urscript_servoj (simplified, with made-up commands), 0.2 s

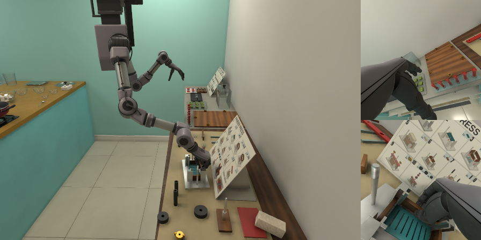R joints -3 37 70 46 -36 -9, 422 -560 57, -1 3 -100, 99 -12 -1, 7, tips 15 34 125, 21 56 126, 5 56 126, -12 43 56, -28 40 51. L joints 7 3 131 3 -101 2, 450 280 335, 0 0 -100, -100 0 0, 96, tips 15 12 123, 26 -105 124, 5 -106 125, -16 -106 122, -40 -102 103. Torso joints 683. Base. Camera 92 -1504 788, 20 89 -41, 98 -21 0
right: servoj([-0.0447, 0.6412, 1.2266, 0.8110, -0.6263, -0.1602])
right: rq_move(235)
right: set_thumb([0.015, 0.034, 0.125])
right: set_index([0.021, 0.056, 0.126])
right: set_middle([0.005, 0.056, 0.126])
right: set_ring([-0.012, 0.043, 0.056])
right: set_little([-0.028, 0.040, 0.051])
left: servoj([0.1308, 0.0568, 2.2817, 0.0505, -1.7659, 0.0380])
left: rq_move(0)
left: set_thumb([0.015, 0.012, 0.123])
left: set_index([0.026, -0.105, 0.124])
left: set_middle([0.005, -0.106, 0.125])
left: set_ring([-0.016, -0.106, 0.122])
left: set_little([-0.040, -0.102, 0.103])
set_torso([0.683])
set_base([0.000, 0.000, 0.0000])

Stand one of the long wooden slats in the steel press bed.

right: servoj([-0.0879, 0.6819, 1.3165, 0.7912, -0.6552, -0.0780])
right: rq_move(232)
right: set_thumb([0.015, 0.033, 0.124])
right: set_index([0.021, 0.058, 0.126])
right: set_middle([0.005, 0.058, 0.126])
right: set_little([-0.028, 0.041, 0.051])
set_base([0.000, 0.000, -0.0001])
